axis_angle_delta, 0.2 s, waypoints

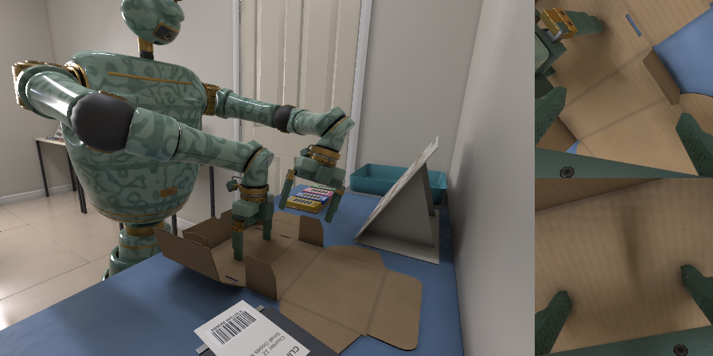R 486 -3 15, 0 0 -100, -4 100 0, 109. L 585 73 102, -15 -27 -95, 72 63 -30, 110. Base. Camera 841 -467 328, -55 80 -24, 82 57 2

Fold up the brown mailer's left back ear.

right position: 0.0 -0.1 -1.2; rotation: -0.82 0.56 0.11 0.5; gripper: 11.0
left position: 0.2 0.8 -0.1; rotation: 0.25 -0.18 -0.95 9.8
base: 0.0 0.0 0.0
